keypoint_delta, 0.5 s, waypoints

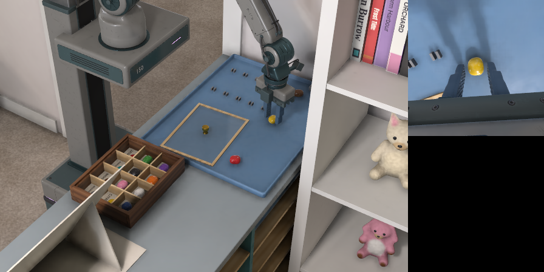R 201 1263 1554, 0 100 0, 69 0 -73, 34. Base. Camera 1291, 0 65 76, 100 0 0

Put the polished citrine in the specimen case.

R500509500509500491491500509 B500500501
